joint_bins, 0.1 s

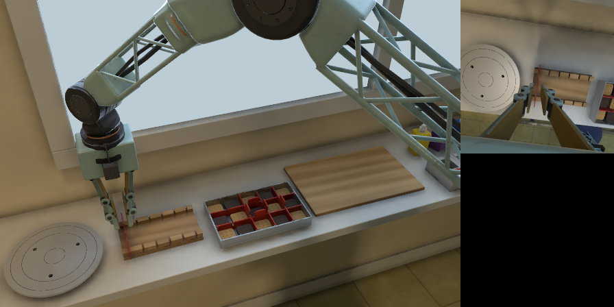R joints -44 53 77 0 50 45, 697 652 88, 0 -1 -100, -1 -100 1, 20. Torso joints 107. Camera -145 655 873, 76 -26 -60, -33 -94 -1

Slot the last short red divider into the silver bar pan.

128 129 128 128 127 128 29 128
